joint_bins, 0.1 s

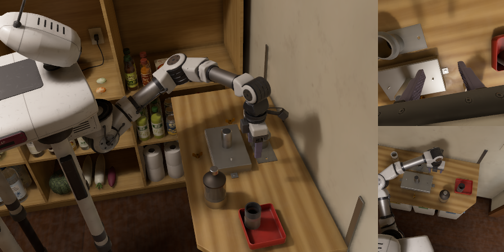R joints -12 110 80 88 70 100 118, 672 -307 127, 0 -1 -100, -31 -95 1, 66. Torso joints 575. Base. Camera 143 -1059 1007, 29 70 -65, 89 -44 -8

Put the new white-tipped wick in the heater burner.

120 126 127 127 130 129 137 153 128 128 128 128
